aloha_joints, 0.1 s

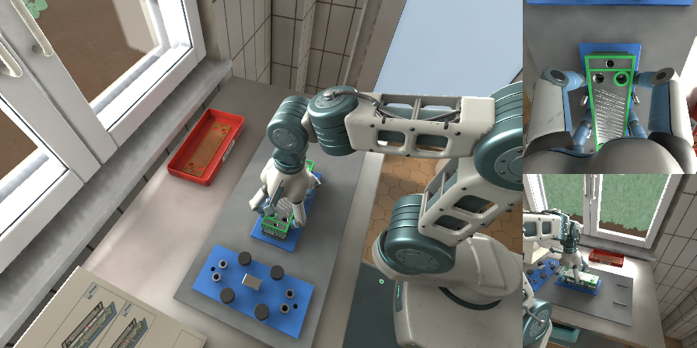R joints -18 17 -9 124 -1 64 43, 489 59 981, 0 1 -100, 75 -66 0, 83, tips 0 -51 156, 51 0 157, 0 51 157, -51 0 157. Torso joints 557. Base. Camera 380 379 1570, 27 -52 -81, -89 -45 -2
[-0.313, 0.292, -0.149, 2.166, -0.013, 1.124, 0.755, 0.52, 0.000, -0.051, 0.156, 0.051, 0.000, 0.157, 0.000, 0.051, 0.157, -0.051, 0.000, 0.157, 0.557, 0.000, 0.000, 0.000]

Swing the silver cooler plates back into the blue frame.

[-0.317, 0.289, -0.140, 2.184, 0.000, 1.097, 0.751, 0.42, 0.000, -0.028, 0.151, 0.015, 0.001, 0.145, 0.000, 0.014, 0.145, -0.014, 0.000, 0.145, 0.557, 0.000, 0.000, 0.000]
